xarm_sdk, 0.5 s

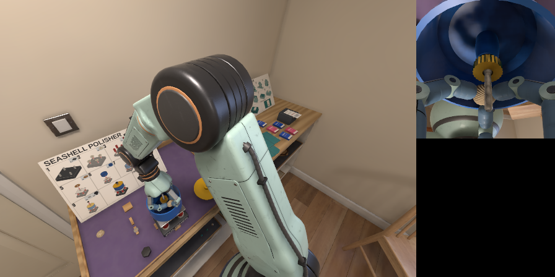R 348 68 1009, -32 -12 -94, -13 -98 18, 21, tips 0 -20 132, 15 8 132, -16 9 132. Base. Camera 34 154 1571, 58 -50 -64, -65 -76 0
arm.set_servo_cartesian([347.6, 67.8, 1008.6, 169.4, 17.3, -11.1])
arm.set_gripper_position(123)
arm.move_thumb(0.0, -19.8, 132.3)
arm.move_index(14.7, 8.4, 132.0)
arm.move_middle(-15.7, 9.1, 132.3)
base.move(0.0, 0.0, 0.0)

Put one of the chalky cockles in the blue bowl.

arm.set_servo_cartesian([347.6, 67.8, 1008.7, 169.4, 17.3, -11.0])
arm.set_gripper_position(219)
arm.move_thumb(0.0, -28.0, 132.5)
arm.move_index(23.7, 14.0, 132.2)
arm.move_middle(-23.7, 13.7, 132.5)
